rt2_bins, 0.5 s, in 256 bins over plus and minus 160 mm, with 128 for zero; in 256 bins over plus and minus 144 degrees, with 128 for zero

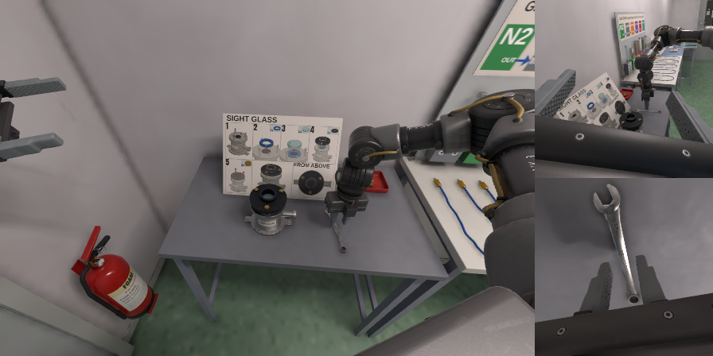R 457 -391 45, 0 0 -100, -26 -97 0, 30. L 554 181 476, 0 -100 4, -94 -1 -34, 110. Base. Camera 128 -27 639, 69 -25 -68, -34 -94 0

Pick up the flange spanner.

0 127 129 106 128 128 128 186 128 128 128 128 128 128 0 128 128 128
